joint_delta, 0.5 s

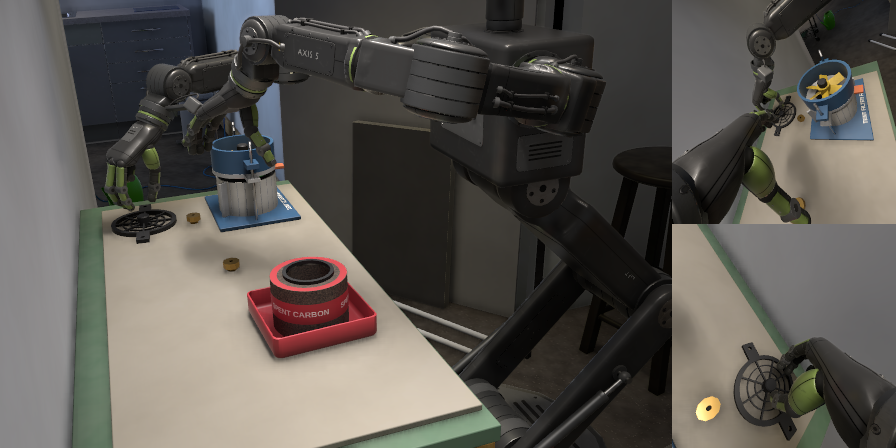R joints 91 29 -90 60 88 -53 4, 676 -156 60, 0 0 -100, 88 47 0, 34, tips 15 23 124, 24 71 126, 6 71 126, -10 40 66, -22 39 60. L joints 107 31 -93 93 100 -58 8, 515 22 167, 0 -1 -100, -57 82 -1, 96, tips 15 28 114, 22 -121 114, 4 -122 115, -12 -122 112, -28 -116 93. Torso joints 334. Base. Camera 672 1103 486, -26 -89 -38, -95 30 -4

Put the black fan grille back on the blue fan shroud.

R489498505492506504482499t500500500i500500500m500500500r500500500l501500500 L500500499500499499501500t501500500i500499499m500500500r500500500l499498498
